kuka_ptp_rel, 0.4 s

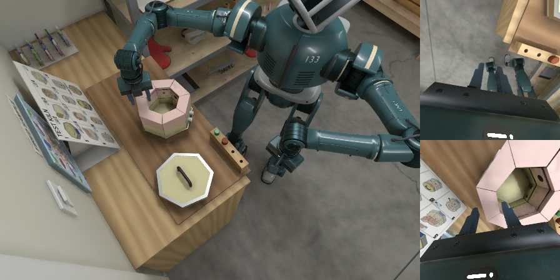R joints 69 78 -57 100 -92 103 -25, 411 -443 1008, 0 0 -100, -71 70 0, 50. L joints 107 36 -104 113 -79 81 -126, 400 113 992, 1 0 -100, -36 -93 0, 27. Torso joints 395. Base. Camera 831 69 1872, -41 -21 -89, -48 88 2

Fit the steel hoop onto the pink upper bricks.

R: PTP_REL {A1 0.06, A2 -0.02, A3 0.06, A4 0.00, A5 0.02, A6 0.12, A7 0.02}
SET_base({forward -0.1, left 0.1, turn_left -0.26})
